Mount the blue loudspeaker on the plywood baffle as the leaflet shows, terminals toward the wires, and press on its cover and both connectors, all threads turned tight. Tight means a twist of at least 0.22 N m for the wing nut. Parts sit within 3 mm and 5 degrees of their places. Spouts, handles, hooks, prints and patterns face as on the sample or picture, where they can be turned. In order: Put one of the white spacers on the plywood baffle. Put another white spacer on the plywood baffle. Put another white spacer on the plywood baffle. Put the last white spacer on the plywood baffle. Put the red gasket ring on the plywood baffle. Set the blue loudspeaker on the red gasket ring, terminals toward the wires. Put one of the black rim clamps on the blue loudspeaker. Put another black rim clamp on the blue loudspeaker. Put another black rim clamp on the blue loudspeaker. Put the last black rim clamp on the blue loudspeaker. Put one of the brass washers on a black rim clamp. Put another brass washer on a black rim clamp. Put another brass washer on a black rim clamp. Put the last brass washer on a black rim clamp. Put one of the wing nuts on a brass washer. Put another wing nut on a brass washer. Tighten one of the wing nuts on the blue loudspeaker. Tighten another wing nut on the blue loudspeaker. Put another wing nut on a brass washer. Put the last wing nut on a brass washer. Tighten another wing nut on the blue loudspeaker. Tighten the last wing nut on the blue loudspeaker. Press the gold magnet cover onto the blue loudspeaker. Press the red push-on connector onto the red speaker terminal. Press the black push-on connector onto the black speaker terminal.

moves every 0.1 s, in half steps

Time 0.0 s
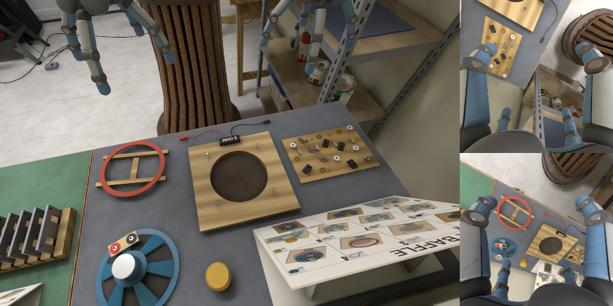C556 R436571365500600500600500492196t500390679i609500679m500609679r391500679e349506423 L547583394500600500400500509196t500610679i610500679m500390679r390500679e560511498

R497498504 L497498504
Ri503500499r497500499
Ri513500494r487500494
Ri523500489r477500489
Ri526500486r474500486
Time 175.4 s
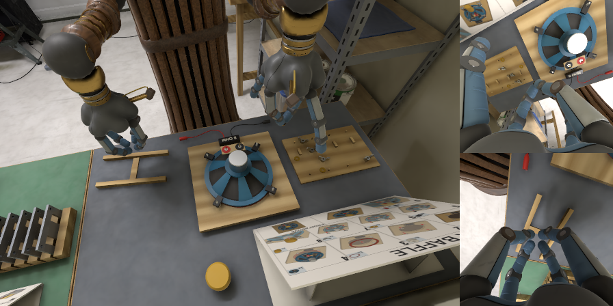C556 R422629344500600500472500404017t500482679i518500679m500518678r482500679e400569446 L527605344501600494418498443000t500508679i621500674m500492680r379500675e518570446

L399506419508508502500
L407508415506506502500
L412510413504506501500
L413510413501508502500
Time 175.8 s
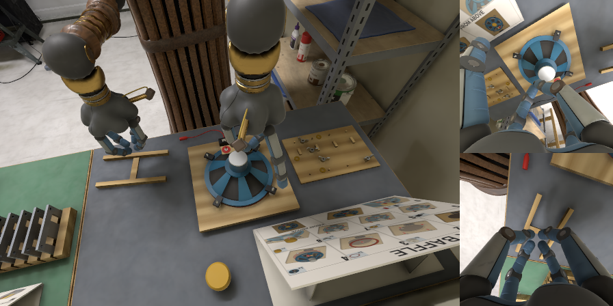C556 R422629344500600500472500404017t500482679i518500679m500518678r482500679e400569446 L505608325501600501415501447000t500508679i621500674m500492680r379500675e511563426

L417514414498508501500
L425532423496506501500
L438552437498506501500
L465574462
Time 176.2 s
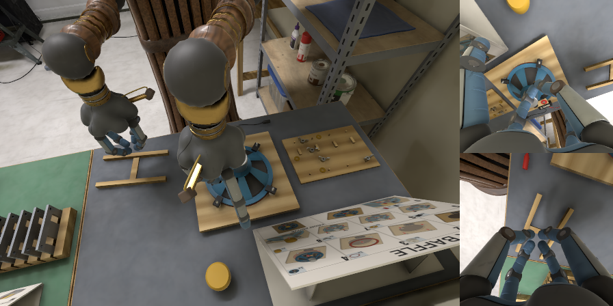C556 R422629344500600500472500404017t500482679i518500679m500518678r482500679e400569446 L488616308501600502412502452000t500508679i621500674m500492680r379500675e504554409

L488584484
L501566498
L505538504
L505522504
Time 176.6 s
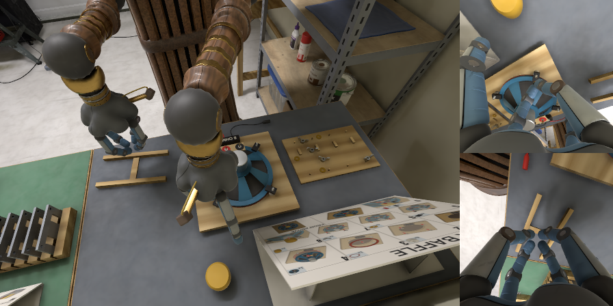C556 R422629344500600500472500404017t500482679i518500679m500518678r482500679e400569447 L486630305500600501412501452000t500508679i621500674m500492680r379500675e504552407

L503514503
hold
hold
hold
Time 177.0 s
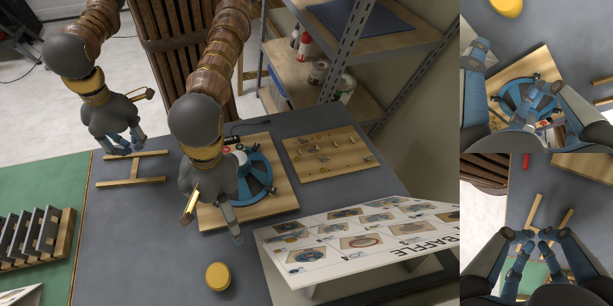C556 R422629344500600500472500404017t500482679i518500679m500518678r482500679e400569446 L486632305500600500412500452000t500508679i621500674m500492680r379500675e504553408

hold
hold
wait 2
L501502504
L501506504
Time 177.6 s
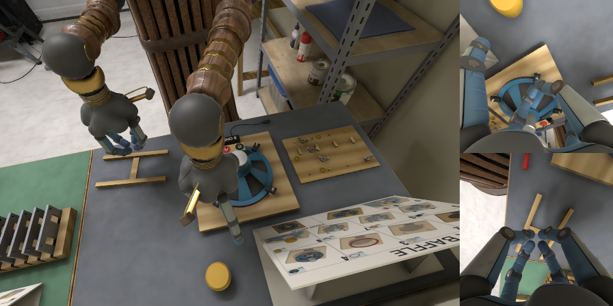C556 R422629344500600500472500404017t500482679i518500679m500518678r482500679e400569446 L486632306500600500412500452000t500508679i621500674m500492680r379500675e504553408

L501508504
L503508503
L503508503
L501510502
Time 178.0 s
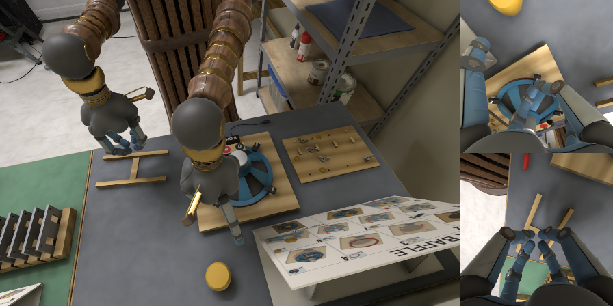C556 R422629344500600500472500404017t500482679i518500679m500518678r482500679e400569446 L486635306500600500412500452000t500508679i621500674m500492680r379500675e504553408

L501510504
L501508504
L501508502
L501508502
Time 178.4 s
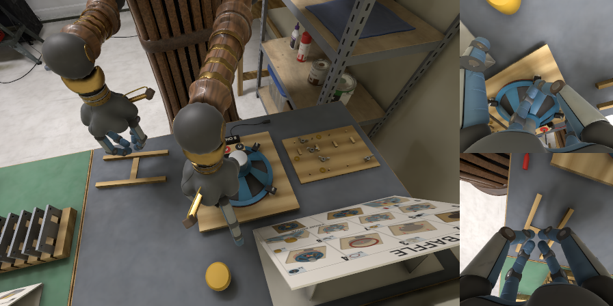C556 R422629344500600500472500404017t500482679i518500679m500518678r482500679e400569446 L486637306500600500412500452000t500508679i621500674m500492680r379500675e504553408

L501510502
L501510502
hold
L501502504
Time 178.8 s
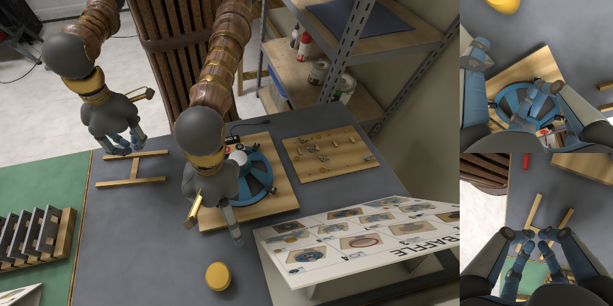C556 R422629344500600500472500404017t500482679i518500679m500518678r482500679e400569446 L486639306500600500412500452000t500507679i621500674m500492680r379500675e504552407

hold
hold
L501498502
hold
hold
hold
L501498502
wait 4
Lt500495497i502500499m500508495r498500499
Lt500501498i511500494m500502496r489500494
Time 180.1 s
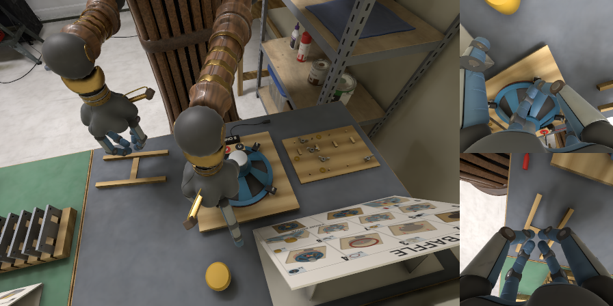C556 R422629344500600500472500404017t500482679i518500679m500518678r482500679e400569446 L486639306500600500412500452000t500507679i621500674m500491680r379500675e504552407

Lt500507499i519500488m500495498r481500488
Lt500509500i519500487m500492500r481500487
Li514500489r485500489
Li508500493r491500493
